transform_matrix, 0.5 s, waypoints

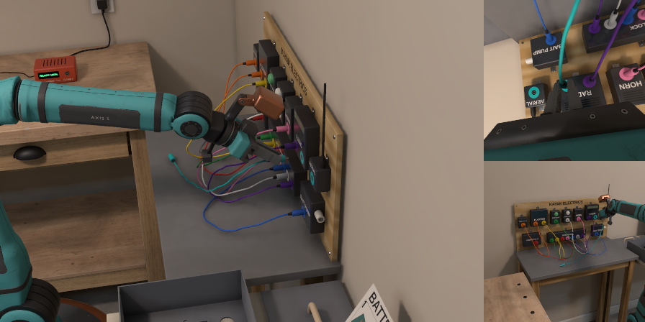R 701 52 213, 80 16 -58, -20 98 0, 13. Camera 698 -1391 1088, -4 85 -52, 100 3 -3
matrix: -0.566 -0.195 0.801 0.701 -0.117 0.981 0.157 0.052 -0.816 -0.005 -0.578 0.213; gripper: 0.013

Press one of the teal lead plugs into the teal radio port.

matrix: -0.564 -0.209 0.799 0.720 -0.123 0.978 0.170 0.056 -0.816 -0.002 -0.578 0.209; gripper: 0.000
